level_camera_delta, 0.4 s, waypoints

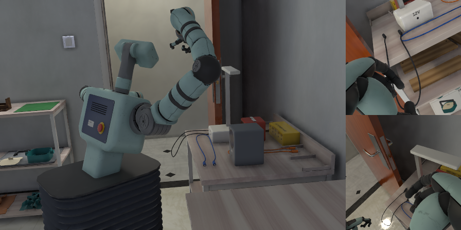R 20 110 1455, -55 59 59, 83 33 44, 37, tips 13 5 95, 13 74 96, 5 37 62. L -119 535 1723, 5 93 -37, -99 0 -15, 13, tips 14 -21 90, 15 -58 92, 5 -37 62. Base. Camera 574, -2 26 97, 100 6 0

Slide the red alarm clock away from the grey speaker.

R651511469513532511499t500500500i500500500m500500500 L500500500500500500501t500500500i500500500m500500500 B500500500
